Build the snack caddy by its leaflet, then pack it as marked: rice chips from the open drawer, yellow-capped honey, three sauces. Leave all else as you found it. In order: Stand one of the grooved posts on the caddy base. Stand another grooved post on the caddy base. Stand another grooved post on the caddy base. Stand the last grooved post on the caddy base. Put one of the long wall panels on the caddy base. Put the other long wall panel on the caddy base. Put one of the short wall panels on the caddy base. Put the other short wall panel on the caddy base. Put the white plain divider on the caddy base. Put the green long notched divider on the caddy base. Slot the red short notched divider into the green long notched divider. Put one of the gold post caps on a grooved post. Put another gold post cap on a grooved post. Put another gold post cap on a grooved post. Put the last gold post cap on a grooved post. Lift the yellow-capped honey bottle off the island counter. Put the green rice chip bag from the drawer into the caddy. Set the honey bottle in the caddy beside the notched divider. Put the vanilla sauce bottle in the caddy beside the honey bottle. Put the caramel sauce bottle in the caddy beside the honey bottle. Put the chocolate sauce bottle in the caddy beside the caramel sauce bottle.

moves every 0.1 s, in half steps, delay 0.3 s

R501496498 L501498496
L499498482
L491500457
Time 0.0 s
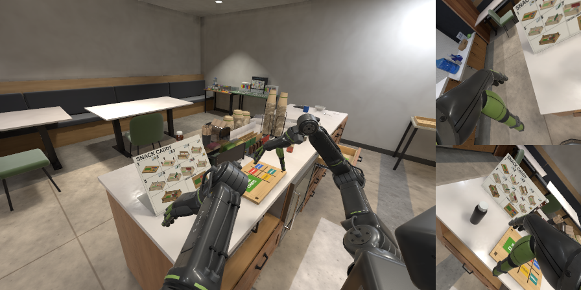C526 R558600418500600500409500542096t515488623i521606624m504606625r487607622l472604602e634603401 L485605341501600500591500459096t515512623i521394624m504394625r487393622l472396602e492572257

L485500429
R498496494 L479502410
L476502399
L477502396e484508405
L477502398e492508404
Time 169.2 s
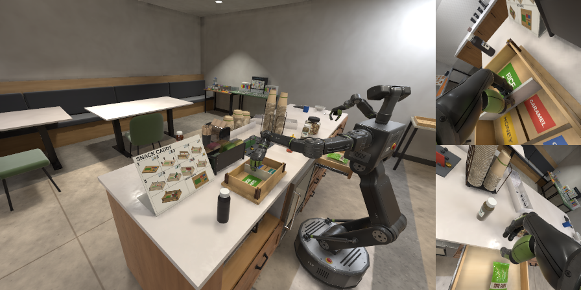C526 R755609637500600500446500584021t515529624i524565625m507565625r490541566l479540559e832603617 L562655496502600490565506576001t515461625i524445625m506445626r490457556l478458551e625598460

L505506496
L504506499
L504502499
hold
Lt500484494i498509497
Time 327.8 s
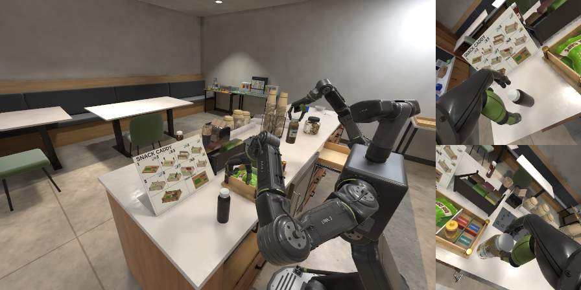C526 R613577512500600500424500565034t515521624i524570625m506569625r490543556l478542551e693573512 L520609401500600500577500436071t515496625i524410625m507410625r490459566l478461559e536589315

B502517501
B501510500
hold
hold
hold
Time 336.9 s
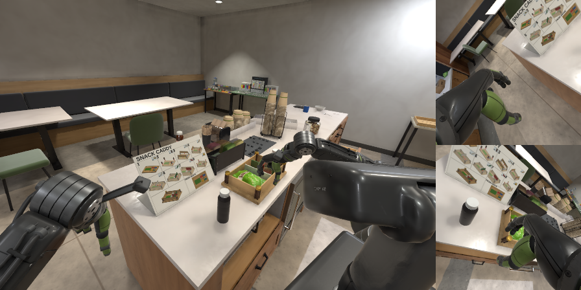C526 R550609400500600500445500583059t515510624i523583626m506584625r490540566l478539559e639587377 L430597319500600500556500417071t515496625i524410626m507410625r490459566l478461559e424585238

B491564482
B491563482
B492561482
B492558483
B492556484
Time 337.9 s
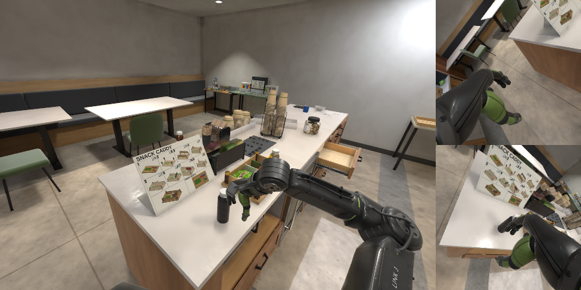C526 R517609359500600500455500590059t515510624i523583626m506584625r490540566l478539559e600587322 L387597294500600500545500411071t515496625i524410626m507410625r490459566l478461559e368585213

B495538489
B495534490
B495530491
B496527493
B497523494
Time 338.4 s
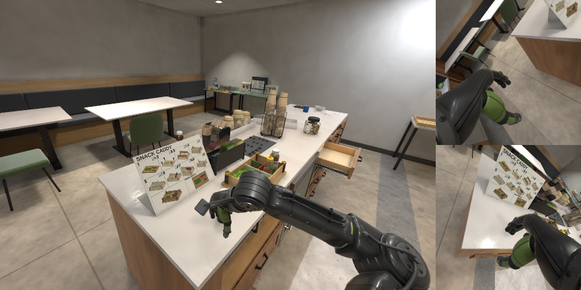C526 R503609344500600500460500592059t515510624i523583626m506584625r490540566l478539559e585587305 L370597286500600500541500409071t515496625i524410625m507410625r490459566l478461559e349585206

B497519495
B498514496
B499510497
B499506498
hold
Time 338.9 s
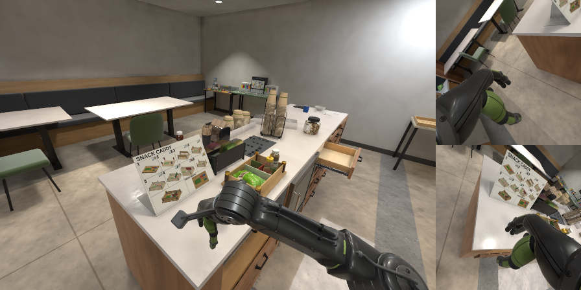C526 R497609338500600500462500592059t515510624i523583626m506584625r490540566l478539559e577587296 L362597282500600500539500408071t515496625i524410625m507410625r490459566l478461559e339585203

hold
hold
hold
hold
hold
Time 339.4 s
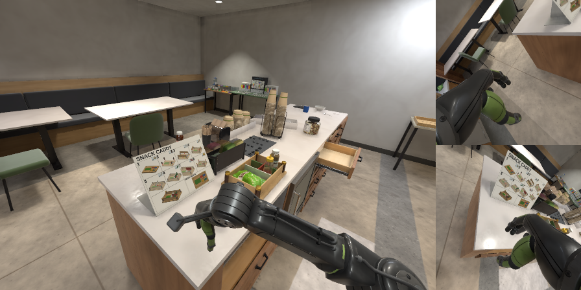C526 R496609337500600500462500593059t515510624i523583626m506584625r490540566l478539559e576587295 L362597282500600500539500408071t515496625i524410625m507410625r490459566l478461559e337585202

B501501500
B503503500
B506505499
B509507499
B512509499
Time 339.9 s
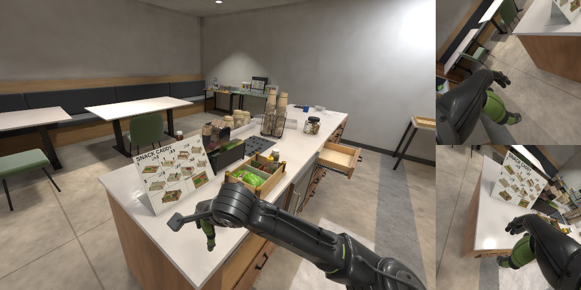C526 R496609338500600500462500592059t515510624i523583626m506584625r490540566l478539559e575587295 L361596282500600500539500408071t515496625i524410626m507410625r490459566l478461559e337585203

B515512499
B518514498
B521516497
B524518497
B526521498
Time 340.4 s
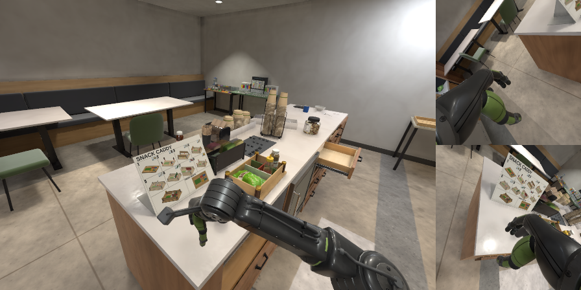C526 R488609343500600500463500593059t515510624i523583626m506584625r490540566l478539559e568587299 L353597288500600500538500408071t515496625i524410626m507410625r490459566l478461559e329585208

B528523497
B531524497
B534526497
B536529496
B538530496
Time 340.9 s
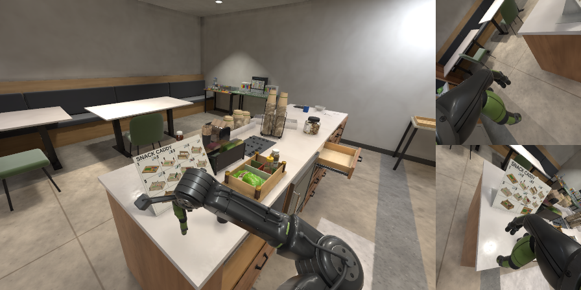C526 R472609352500600500464500593059t515510624i523583626m506584625r490540566l478539559e552587307 L337597299500600500537500407071t515496625i524410626m507410625r490459566l478461559e312585218

B541532496
B543533496
B545535495
B546537495
B548538495
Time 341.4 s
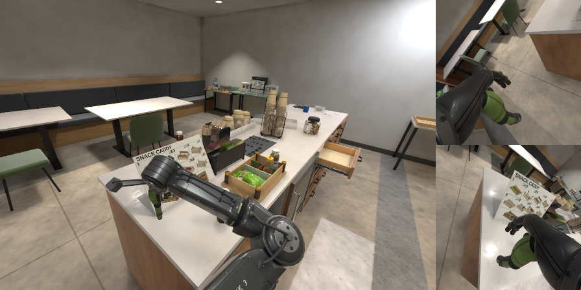C526 R452609364500600500465500594059t515510624i523583626m506584625r490540566l478539559e530587320 L316597313500600500536500407071t515496625i524410626m507410625r490459566l478461559e289585234

B550539495
B552540495
B553541494
B554543494
B555544494
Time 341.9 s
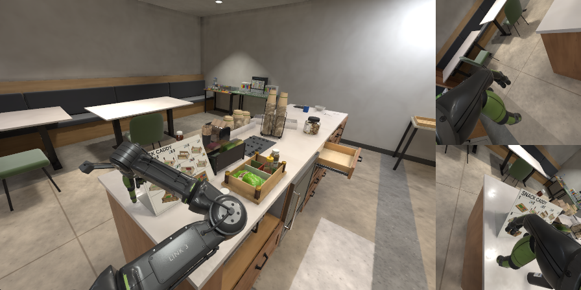C526 R425609381500600500467500594059t515510624i523583626m506584625r490540566l478539559e502587335 L288597333500600500534500406071t515496625i524410625m507410625r490459566l478461559e259585255

B557544494
B558545494
B558545494
B558546494
B559546494
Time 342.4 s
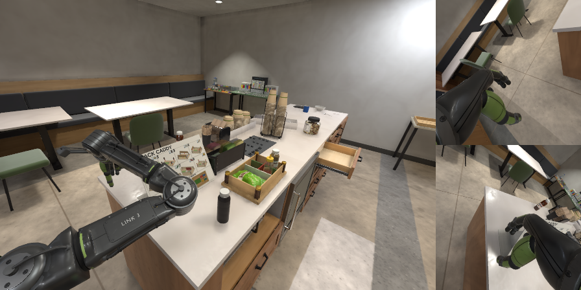C526 R395609401500600500469500595059t515510624i523583626m506584625r490540566l478539559e471587354 L257597356500600500532500405071t515496625i524410626m507410625r490459566l478461559e226585279

B560546494
B560547494
B559547494
B559546494
B559546494
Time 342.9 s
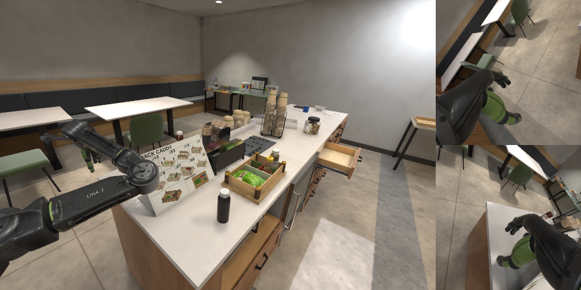C526 R363609424500600500471500596059t515510624i523583626m506584625r490540566l478539559e438587374 L224597382500600500530500405071t515496625i524410626m507410625r490459566l478461559e192585305

B559546494
B558546494
B557545494
B557544494
B556543494
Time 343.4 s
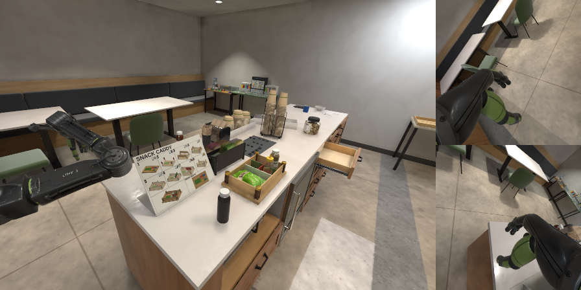C526 R332609446500600500473500596059t515510624i523583626m506584625r490540566l478539559e406587395 L193597408500600500527500404071t515496625i524410626m507410625r490459566l478461559e158585331

B554543494
B553542495
B552540495
B550539495
B548538495
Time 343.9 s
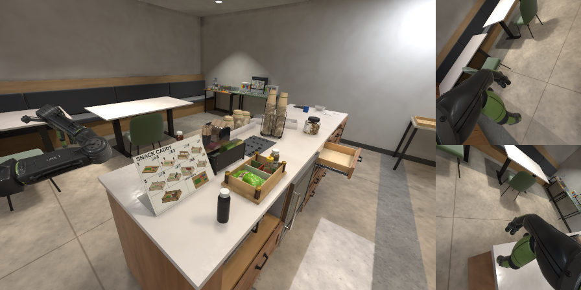C526 R304609468500600500475500597059t515510624i523583626m506584625r490540566l478539559e377587415 L163597433500600500525500403071t515496625i524410626m507410625r490459566l478461559e127585357

B547537495
B545535495
B543533495
B541532496
B538530496
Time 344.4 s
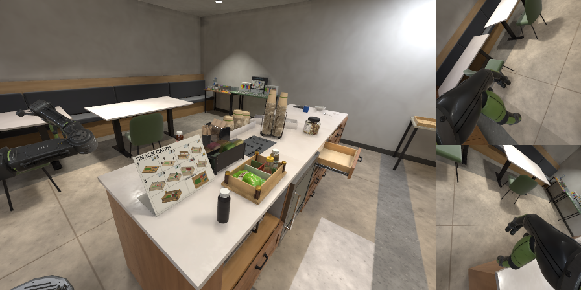C526 R280609488500600500477500597059t515510624i523583626m506584625r490540566l478539559e352587433 L138597455500600500523500403071t515496625i524410625m507410625r490459566l478461559e101585380

B536528496
B534527497
B531525497
B529523497
B526521497
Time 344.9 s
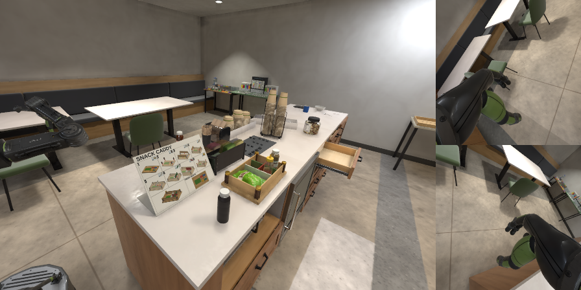C526 R261609504500600500479500598059t515510624i523583626m506584625r490540566l478539559e332587448 L119597473500600500522500402071t515496625i524410626m507410625r490459566l478461559e081585398

B523518498
B521516498
B518514498
B515512498
B512510499
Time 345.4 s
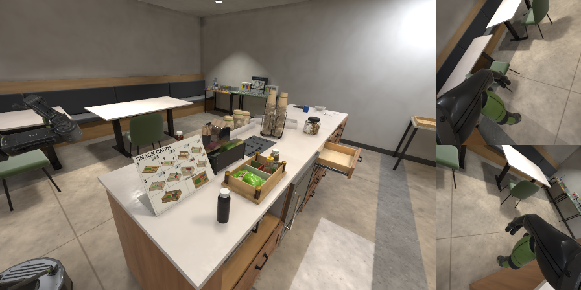C526 R247609515500600500480500598059t515510624i523583626m506584625r490540566l478539559e319587458 L105597486500600500521500402071t515496625i524410626m507410625r490459566l478461559e067585411

B510507499
B507505499
hold
hold
hold
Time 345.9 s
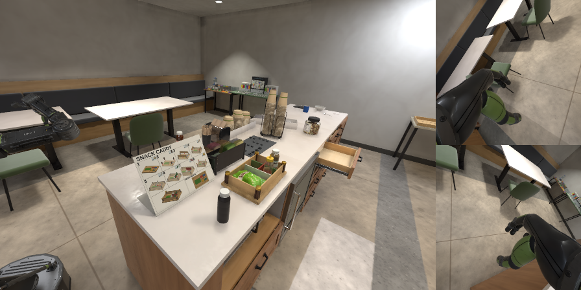C526 R243609520500600500480500598059t515510624i523583626m506584625r490540566l478539559e313587463 L100597491500600500520500402071t515496625i524410625m507410625r490459566l478461559e061585417

hold
hold
hold
hold
hold
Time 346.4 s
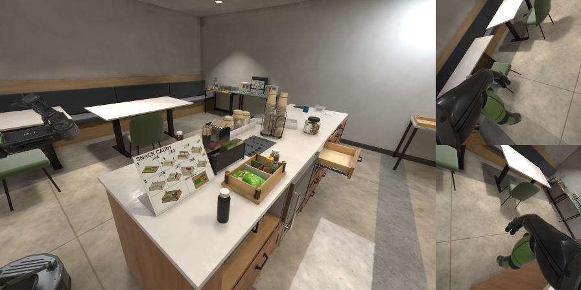C526 R243609519500600500480500598059t515510624i523583626m506584625r490540566l478539559e313587463 L101597490500600500521500402071t515496625i524410626m507410625r490459566l478461559e061585417

hold
hold
B502500498
B506500495
B510500492
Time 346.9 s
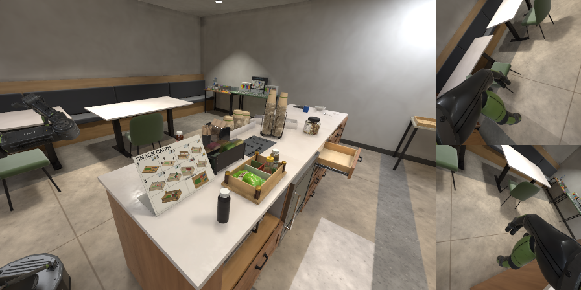C526 R243609519500600500480500598059t515510624i523583626m506584625r490540566l478539559e313587463 L101597491500600500520500402071t515496625i524410626m507410625r490459566l478461559e061585417

B515500488
B519500484
B524499480
L501500502 B528499477
B532499474
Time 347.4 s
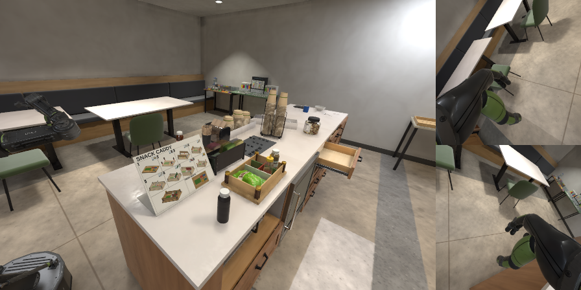C526 R246609523500600500484500599059t515510624i523583626m506584625r490540566l478539559e314587465 L103597500500600500517500401071t515496625i524410625m507410625r490459566l478461559e060585428

R501500502 B535499470
B539499467
B542499465
B545498462
B548498459
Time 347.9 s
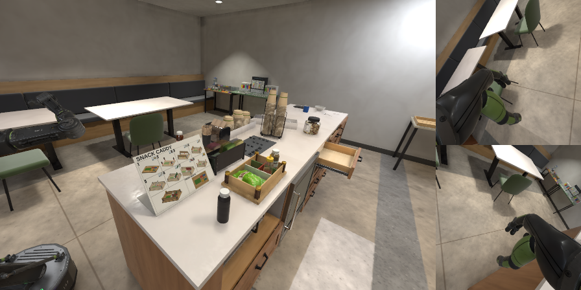C526 R256609535500600500494500600059t515510624i523583626m506584625r490540566l478539559e317587470 L111597527500600500506500400071t515496625i524410625m507410625r490459566l478461559e061585460

B552498457
B554497455
B556497453
B558497452
B559497451
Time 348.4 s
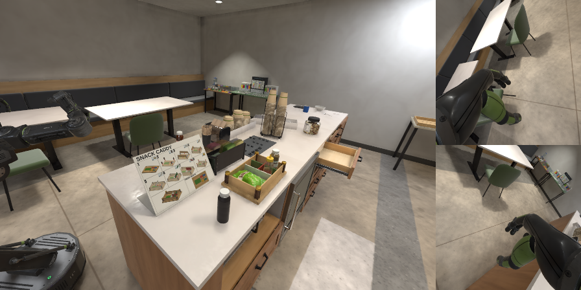C526 R275609552500600500512500599059t515510624i523583626m506584625r490540566l478539559e323587476 L130597570500600500489500401071t515496625i524410625m507410625r490459566l478461559e069585507

B560497449
B562497448
B563497448
B563497448
B563496447
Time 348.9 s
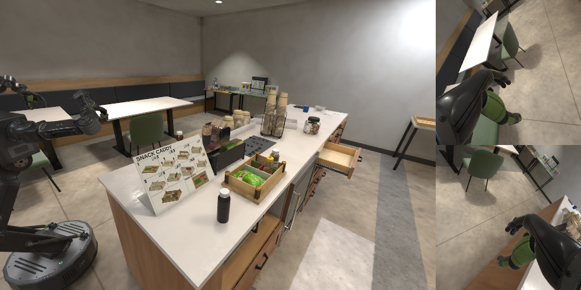C526 R296609566500600500529500596059t515510624i523583626m506584625r490540566l478539559e331587483 L157597607500600500472500404071t515496625i524410625m507410625r490459566l478461559e088585561

B562496447
B561497448
B561497449
B560497450
B558497452
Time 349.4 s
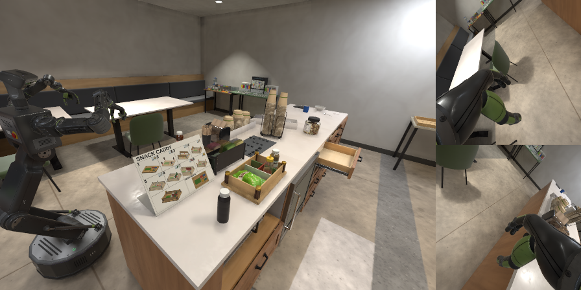C526 R326609577500600500549500587059t515510624i523583626m506584625r490540566l478539559e341587488 L200597648500600500451500413071t515496625i524410625m507410625r490459566l478461559e118585613

B556497453
B554498455
B552498457
B549498459
B546498461
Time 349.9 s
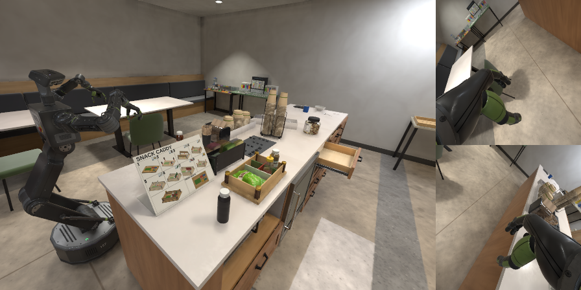C526 R350609581500600500563500578059t515510624i523583626m506584625r490540566l478539559e351587490 L237597672500600500438500422071t515496625i524410626m507410625r490459566l478461559e155585655

B543498464
B540498467
B536499470
B532499473
B528499476
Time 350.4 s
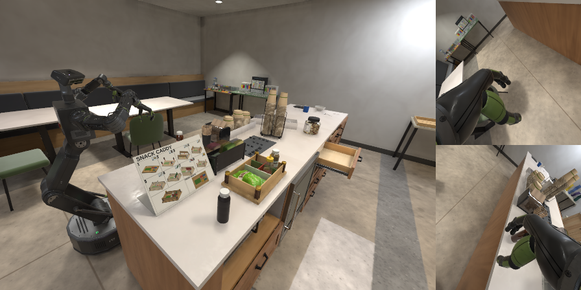C526 R371609581500600500573500568059t515510624i523583626m506584625r490540566l478539559e359587491 L272597687500600500427500432071t515496625i524410625m507410625r490459566l478461559e188585682

B524500480
B520500484
B515500487
B511500490
B507500494
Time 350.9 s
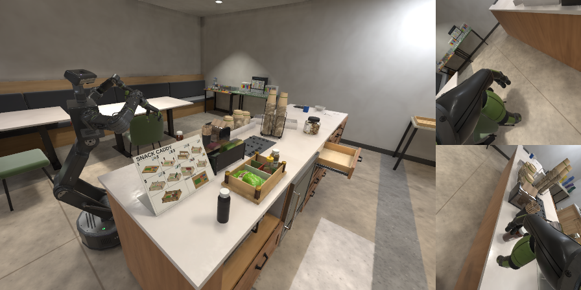C526 R384609580500600500579500561059t515510624i523583626m506584625r490540566l478539559e364587491 L295597694500600500421500438071t515496625i524410625m507410625r490459566l478461559e210585696

hold
hold
hold
hold
hold
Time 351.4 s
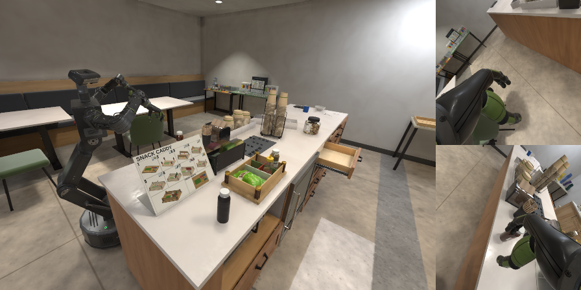C526 R386609579500600500580500560059t515510624i523583626m506584625r490540566l478539559e365587491 L299597695500600500420500440071t515496625i524410625m507410625r490459566l478461559e215585699

R504500501t500499500i500502500m500502500
R525502501500496500500t500498500
R551504501500490500500
R578506502500488500500t500499500
R595510503502486499500
